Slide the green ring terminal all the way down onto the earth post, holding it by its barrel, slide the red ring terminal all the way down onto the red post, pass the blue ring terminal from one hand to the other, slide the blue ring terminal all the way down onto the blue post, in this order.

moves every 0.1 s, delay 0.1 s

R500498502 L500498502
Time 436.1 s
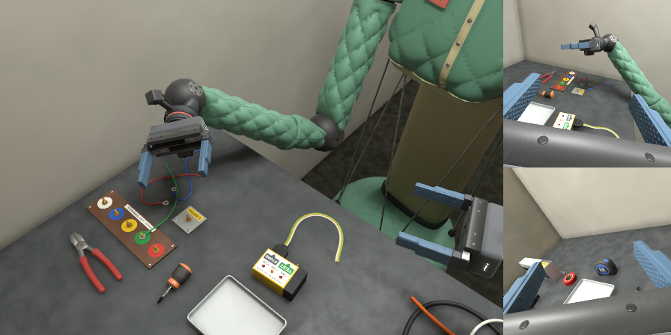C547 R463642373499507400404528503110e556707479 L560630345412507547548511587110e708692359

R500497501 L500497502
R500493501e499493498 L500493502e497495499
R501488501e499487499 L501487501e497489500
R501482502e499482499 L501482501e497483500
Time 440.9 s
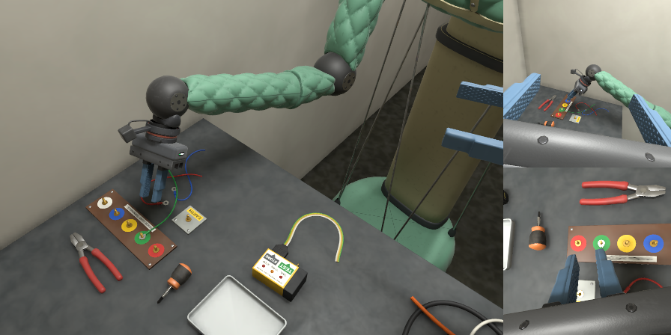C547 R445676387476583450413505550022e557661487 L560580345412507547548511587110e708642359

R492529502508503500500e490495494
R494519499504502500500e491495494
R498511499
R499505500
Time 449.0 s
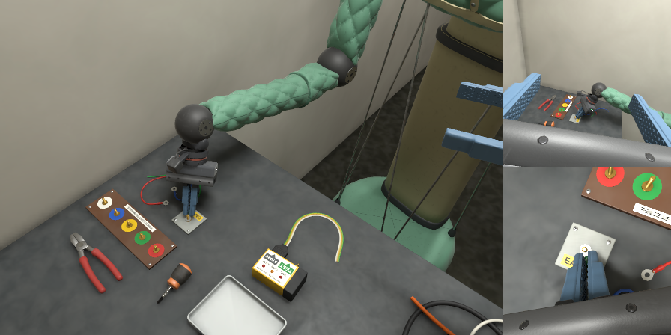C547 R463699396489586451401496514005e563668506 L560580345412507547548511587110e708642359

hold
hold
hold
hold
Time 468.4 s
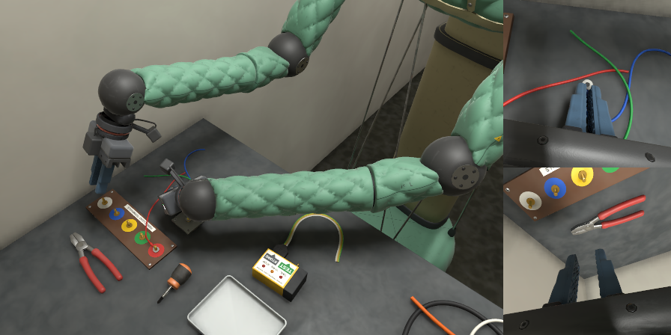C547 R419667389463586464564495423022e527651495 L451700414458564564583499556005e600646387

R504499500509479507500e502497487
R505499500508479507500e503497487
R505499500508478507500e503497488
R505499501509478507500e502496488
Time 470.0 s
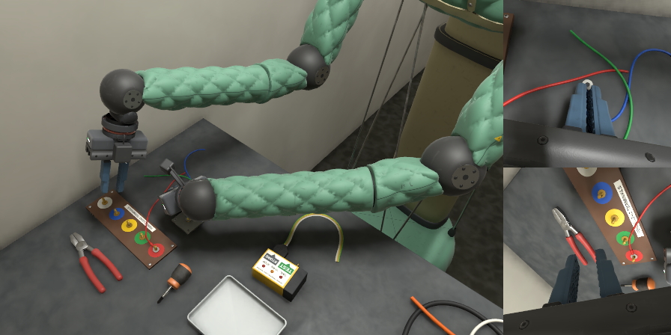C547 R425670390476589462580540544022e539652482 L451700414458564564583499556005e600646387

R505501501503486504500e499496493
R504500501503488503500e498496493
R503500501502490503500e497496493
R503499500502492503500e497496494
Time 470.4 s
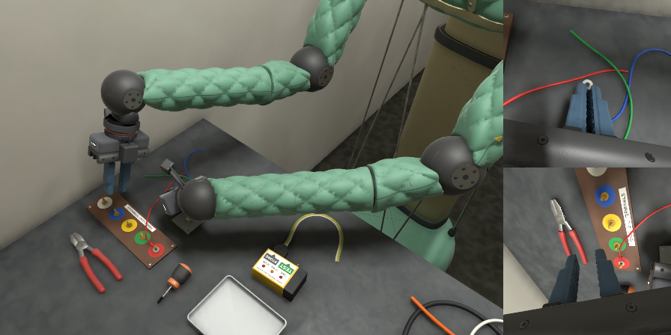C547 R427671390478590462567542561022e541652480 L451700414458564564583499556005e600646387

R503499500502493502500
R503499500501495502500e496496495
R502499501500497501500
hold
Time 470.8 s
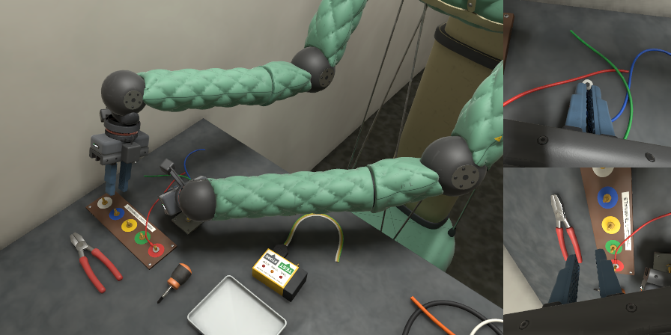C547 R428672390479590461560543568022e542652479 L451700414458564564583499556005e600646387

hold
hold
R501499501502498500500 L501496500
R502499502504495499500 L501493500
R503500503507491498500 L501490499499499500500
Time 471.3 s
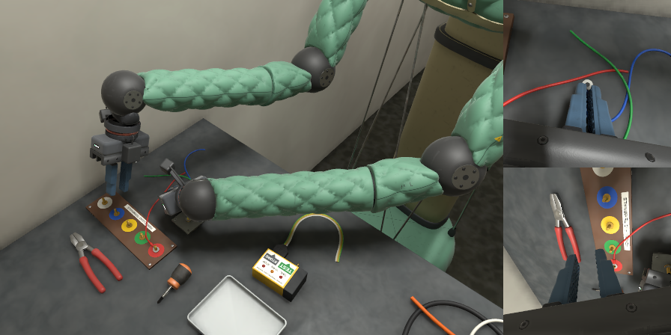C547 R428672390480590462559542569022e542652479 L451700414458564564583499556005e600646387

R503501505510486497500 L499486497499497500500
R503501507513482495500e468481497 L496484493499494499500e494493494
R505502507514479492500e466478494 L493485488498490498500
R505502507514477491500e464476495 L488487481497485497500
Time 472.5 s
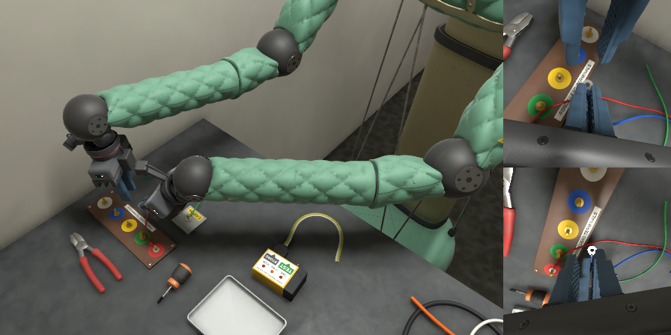C547 R431681396514599496510503600022e520640480 L438689395436572527539501592005e600645385

R501499499
hold
L502498500
hold
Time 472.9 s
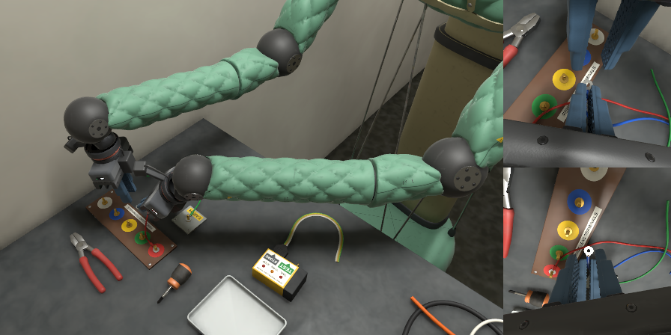C547 R431682396514599496510502599022e520640480 L437689395435572525537501593005e600645386

R502502500500500499500
R503507500501500498500
R503512500501500498500
R503516500501500497500
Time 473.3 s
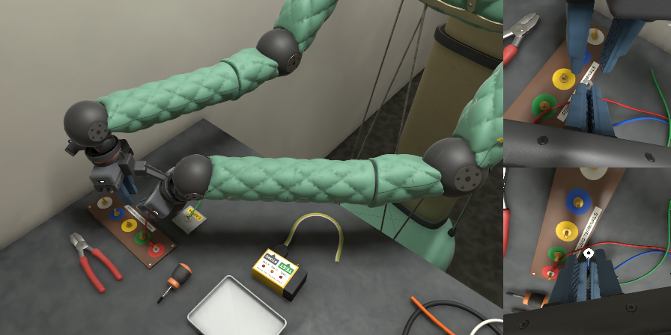C547 R432685396516599497510502600022e520640480 L437689395435572525537501593005e600645385

R504515500
R504510500500501499500
R503506500
R502503500
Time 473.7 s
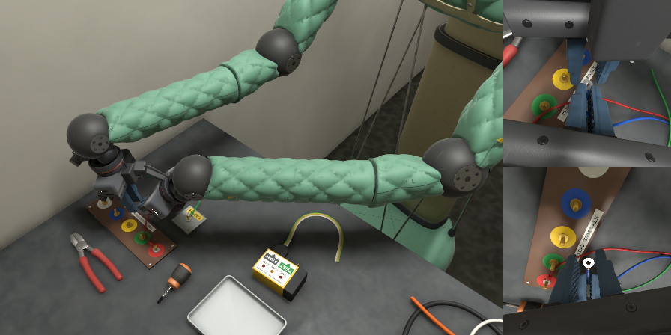C547 R433691396520598497511501599022e520639479 L437689395435572525537501593005e600645385

hold
hold
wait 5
R501498501500500500478
hold
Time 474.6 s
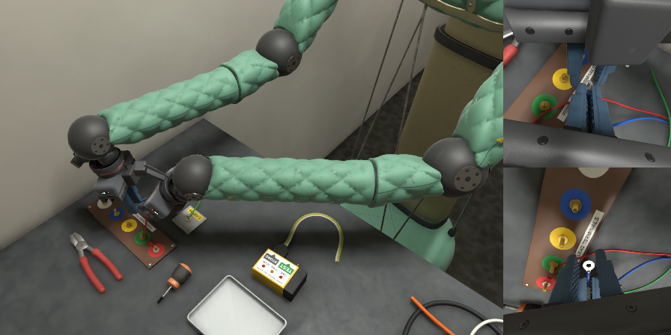C547 R433692396519598497511501599022e520639479 L437689395435572525537501593005e600645385

hold
hold
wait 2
L502498499500499500512
hold
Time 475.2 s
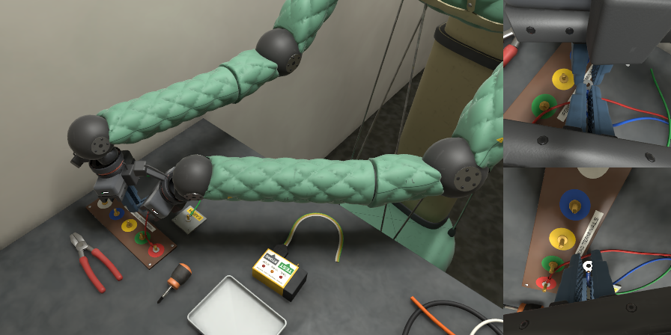C547 R433692396520598497511501599013e520639479 L437689395435572525537501593005e600645386

hold
hold
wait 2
R501498500 L503495500
R500498500 L506490499
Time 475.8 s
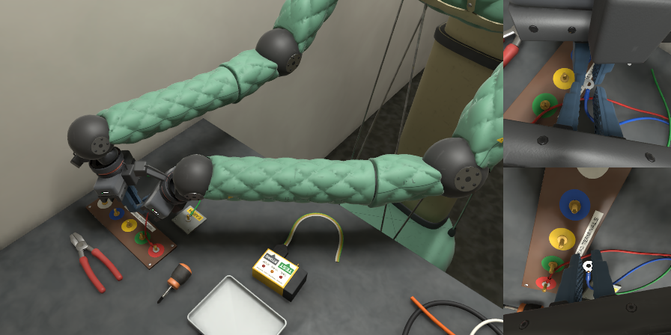C547 R433692396520598497511501599013e520639479 L437689394435572524536501593017e600645386

R498497501500499501500 L511483496
R495497502500498501500 L515477494e506497488
R490498502500494501500 L519474491
R486498501499490501500 L522473487500501500540
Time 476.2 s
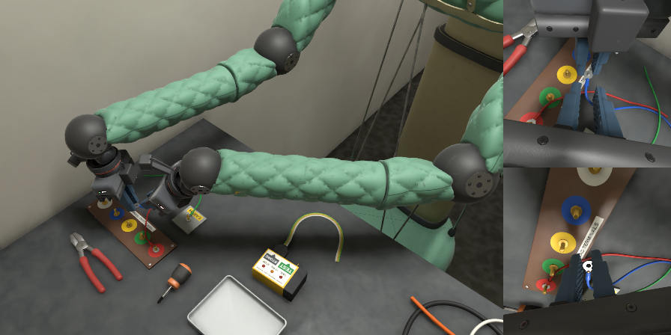C547 R430692396519598498508501600013e519639480 L442681392435572524536501593017e604646382

R482497500499484502500 L523477484500501500540
R479498501499480503500 L523480480500500500540
R480499501499481503500 L521486481500500500530e512497484
R484501501499483502500 L519490481e511497484
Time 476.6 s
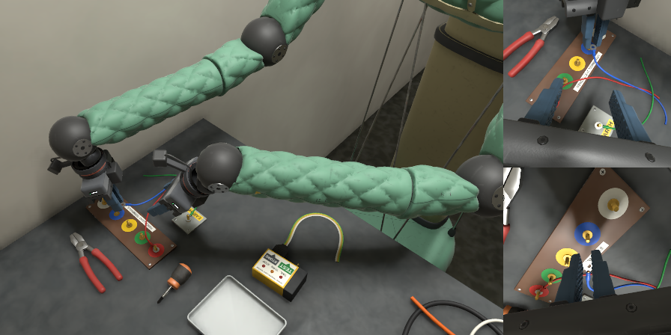C547 R421692397516599502482501598013e511632479 L452672385435572524536502593068e613647375

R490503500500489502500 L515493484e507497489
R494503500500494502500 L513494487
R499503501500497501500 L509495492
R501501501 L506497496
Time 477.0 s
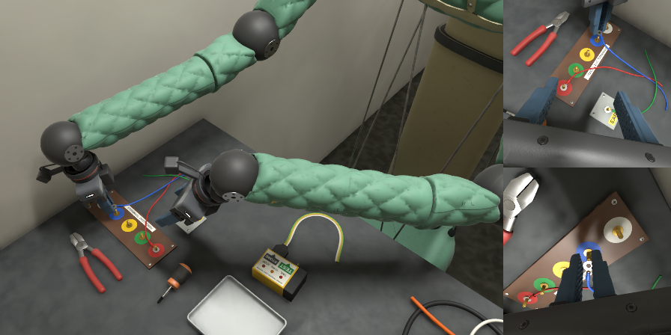C547 R417694396514599504468501595013e506627478 L458670378435572524536502593070e619647370

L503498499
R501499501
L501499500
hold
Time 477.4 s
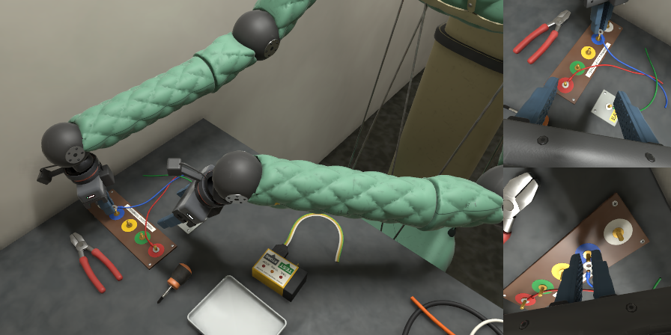C547 R417695397513599504467501594013e506626478 L459670377435572524536501593070e620647369

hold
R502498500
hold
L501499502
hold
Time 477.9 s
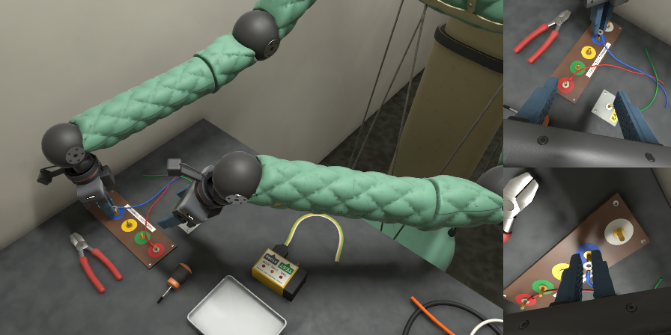C547 R417695396513599504467501594013e506626478 L459670377435572524536502593070e620647369

hold
hold
R501498501500500498500
R502498501500500496500
R502498501500500494500 L501498500
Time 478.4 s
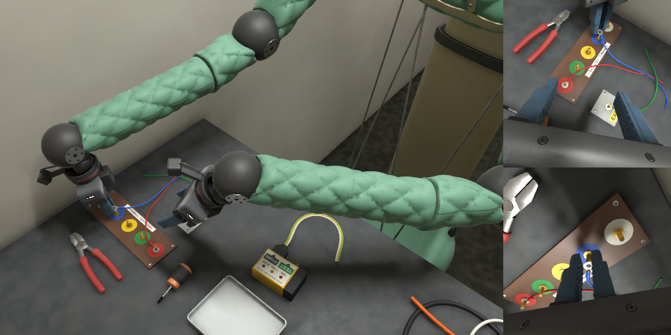C547 R417695396515599504467501594013e505626477 L459670377435572524536502593070e620647369

R502500501500500492500
R503499502500499490500
R504498502501499491500
R505497502501500493500
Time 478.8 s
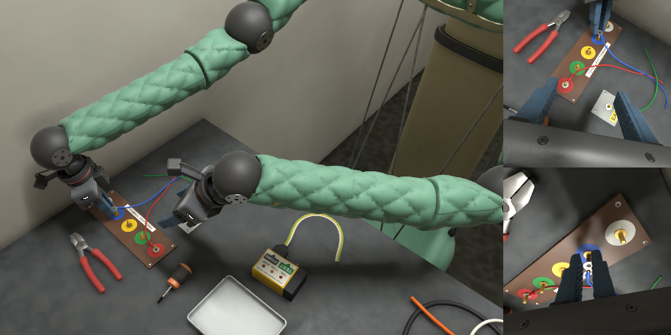C547 R417696397527596504467505594013e501618473 L459670377435572524536502593070e620647369

R506496503500500496500
hold
hold
L501498501
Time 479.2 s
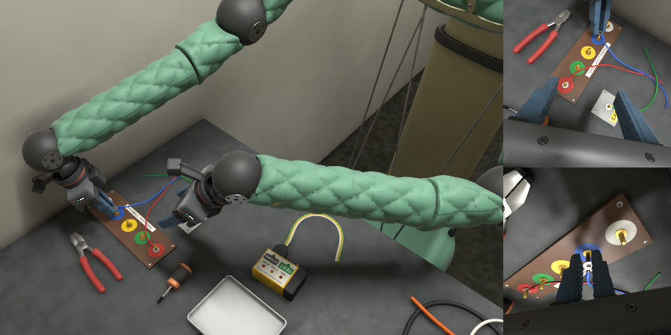C547 R417696397533594505467507594013e498611469 L459670377435572524536501593070e621647369

hold
hold
hold
hold
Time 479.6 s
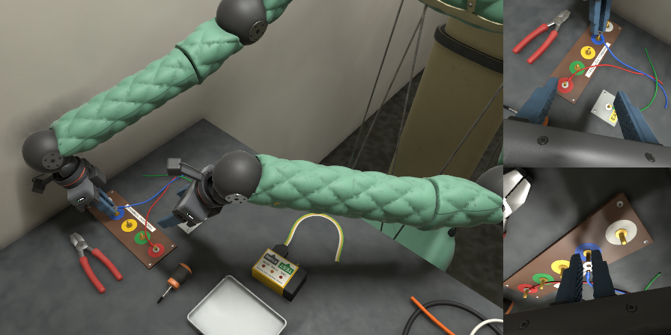C547 R417696396533594505467507594013e498611469 L459670377435572524536501593070e620647369

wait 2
R505497504500500499500
R505498504
R505497503
hold
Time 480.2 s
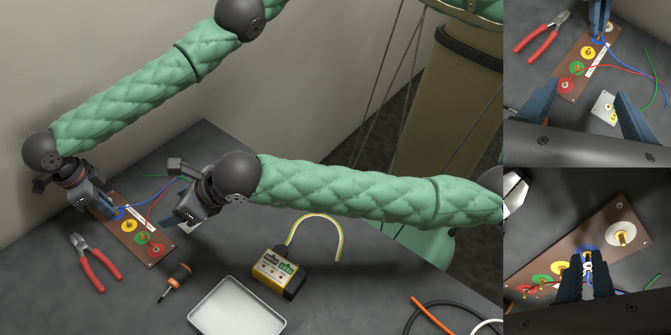C547 R417697397534594505467507594013e497608468 L459670377435572524536502593070e620647369

R506496504
R507497505500500501500
R507497505
hold
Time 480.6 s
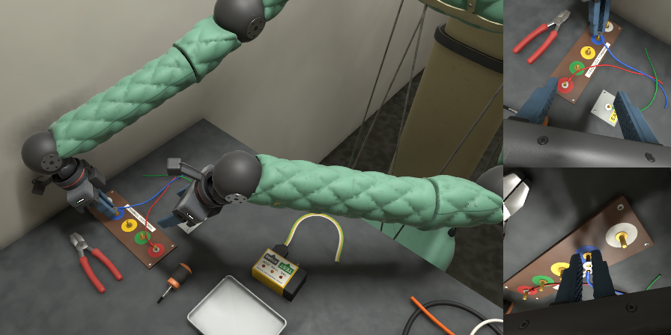C547 R417697397534594505467507594013e497609468 L459670377435572524536501593070e620647369

hold
R505496503
R505494502
hold
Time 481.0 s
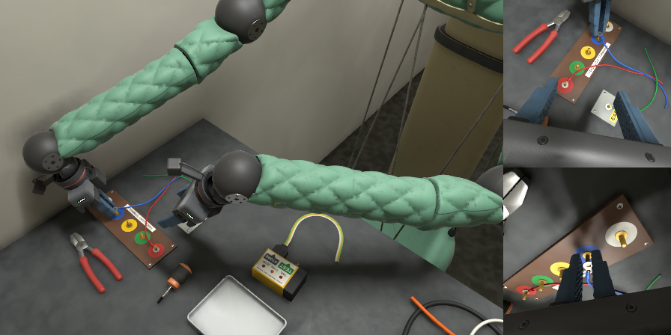C547 R417697397534594505467507594013e497609468 L459670377435572524536502593070e620647369

R505495503
R506497504
R506497504
hold
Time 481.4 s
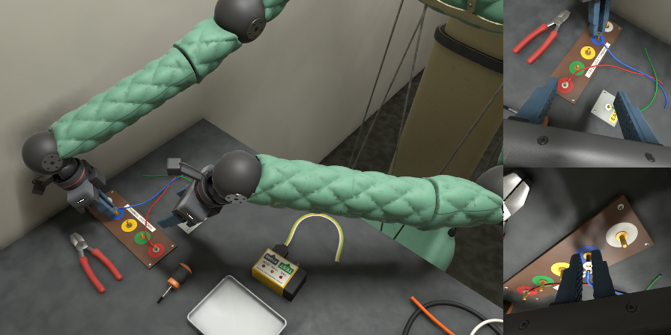C547 R417697396534594505467507594013e497609468 L459670377435572524536502593070e620647369

R506495504
hold
hold
R505495503
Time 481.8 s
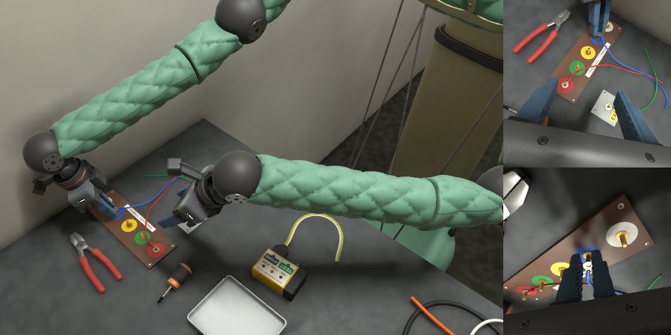C547 R417697397533594505467507594013e497610468 L459670377435572524536501593070e620647369

R505494503
hold
hold
hold
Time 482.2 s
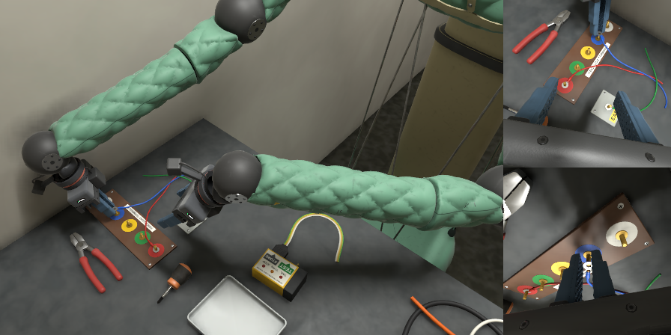C547 R417697396534594505467507594013e497609468 L459670377435572524536502593070e620647369

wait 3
R505494503
R504493503
hold
hold
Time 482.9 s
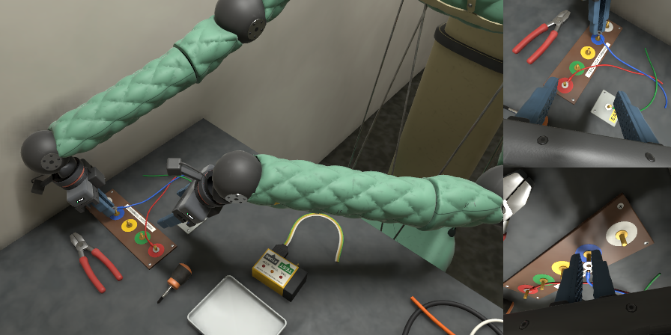C547 R417696396534594505467507594013e497608468 L459670377435572524536502593070e620647369

R506496504
R506497504
hold
R506496503
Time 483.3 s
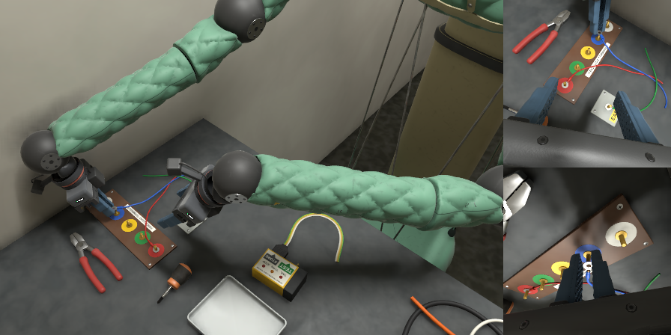C547 R417697396534594505467507594013e497608468 L459670377435572524536502593070e620647369

hold
hold
hold
hold
R507495505
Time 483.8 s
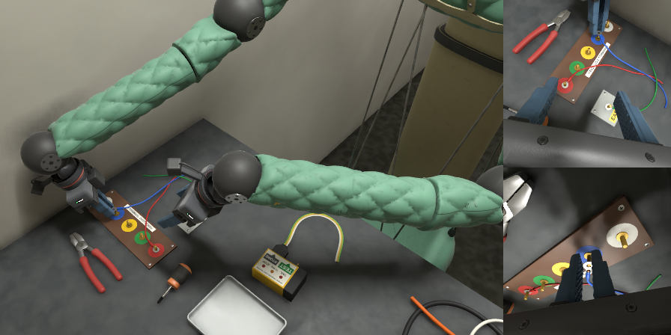C547 R417697396534594505467507594013e497608467 L459670377435572524536502593070e620647369

hold
hold
hold
hold
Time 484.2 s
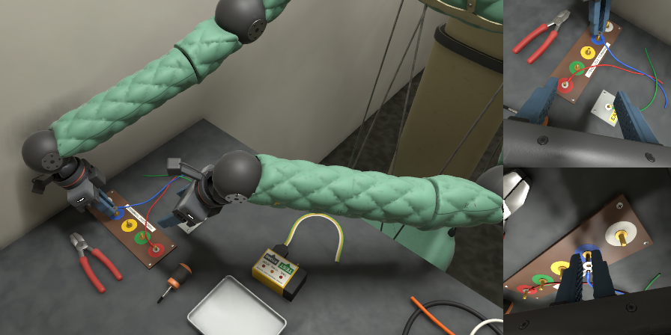C547 R417697397534594505467507594013e497609468 L459670377435572524536502593070e620647369

Re489475491
hold
hold
R504494504e490474489
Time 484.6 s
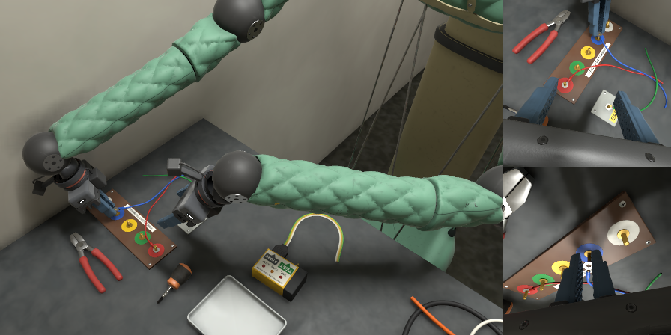C547 R417697396533594506467506594013e496609470 L459670377435572524536501593070e620647369

R504492503
hold
R505495503
R506498503
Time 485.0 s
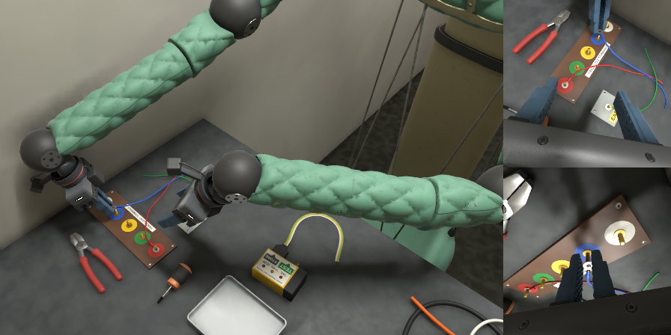C547 R417696397534594505467507594013e494608471 L459670377435572524536502593070e620647369

R506498504
hold
hold
hold
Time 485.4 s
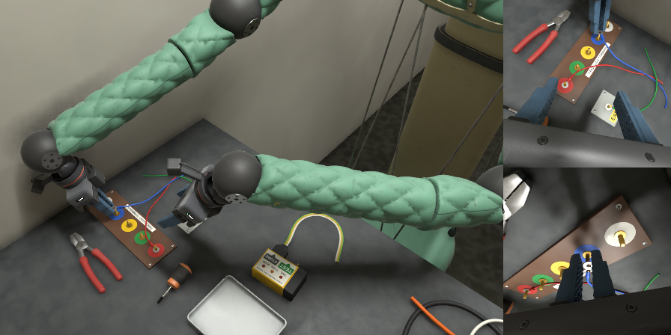C547 R417696397534594505467507594013e494608471 L459670377435572524536501593070e620647369

hold
R506496503
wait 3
R505494503
R504492503
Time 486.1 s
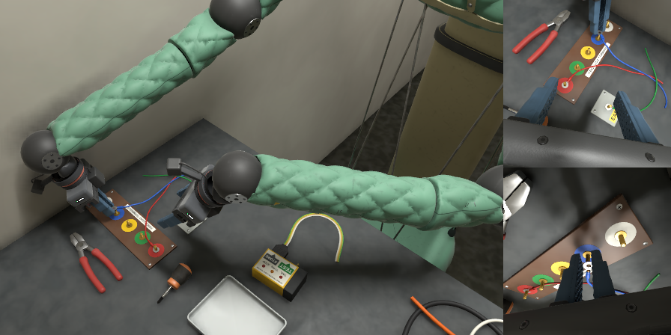C547 R417696397534594505467507594013e494608471 L459670377435572524536502593070e620647369

hold
hold
R507497504
R507498504
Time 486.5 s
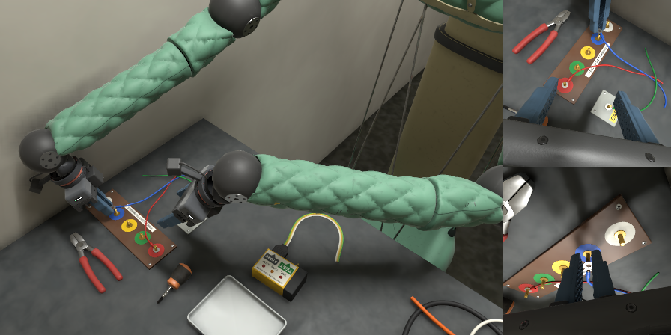C547 R416696396534594505467507594013e494607471 L459670377435572524536502593070e620647369

hold
hold
hold
hold
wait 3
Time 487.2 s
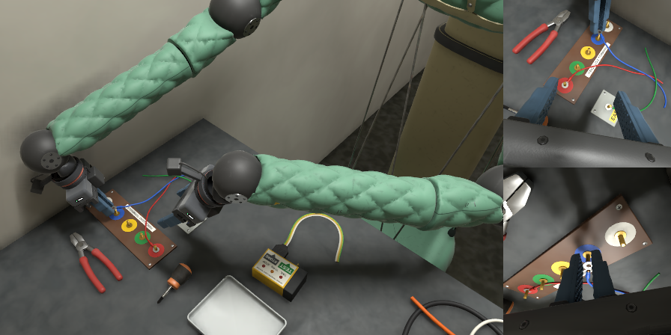C547 R417696397534594505467507594013e494607471 L459670377435572524536502593070e620647369

R505496503500500501500
R505496503499500503500
R505496503499500505500
R505498503500501505500
R503497500499501506500
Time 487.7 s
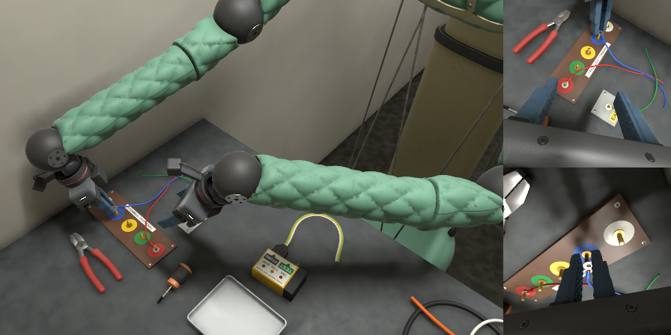C547 R417696397529596505467505594013e496613475 L459670377435572524536502593070e620647369

R503498500499500506500
R503498501500500504500 L501499500
R502498501500500503500
hold
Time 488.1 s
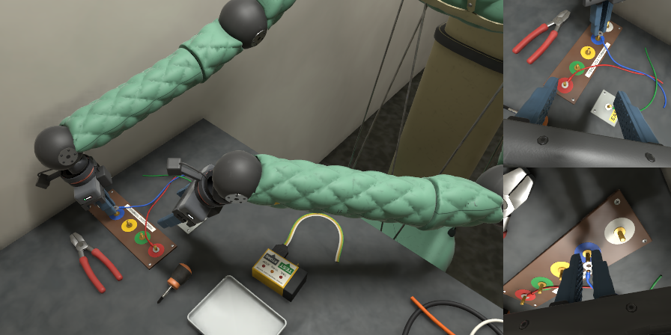C547 R417696397522598504467503594013e498619480 L459670377435572524536502593070e620647369

R502498501
hold
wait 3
R501498500
hold
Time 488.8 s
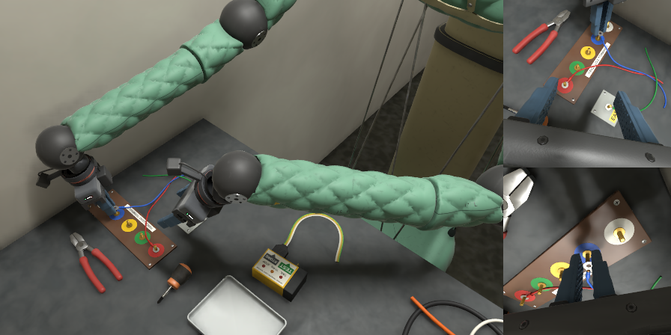C547 R417696397521598504467503594013e498620481 L459670377435572524536502593070e620647369

hold
hold
R502498500
R502499500
R502500501
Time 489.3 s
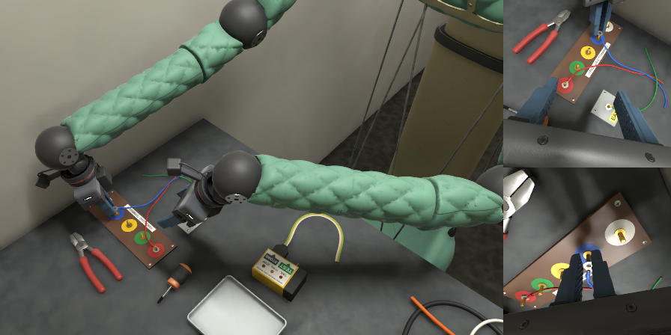C547 R417696396521598504467503594013e498620480 L459670377435572524536502593070e620647369

R502500501
R502500501
R502500500
hold
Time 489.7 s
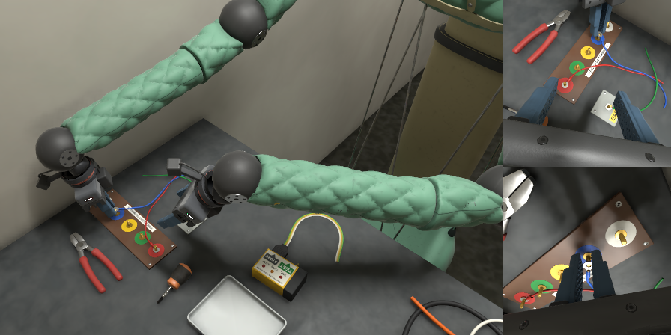C547 R417697396521598504467503594013e498620480 L459670377435572524536502593070e620647369

hold
hold
R502499501
R502501501500501502500
R502503500500501504500
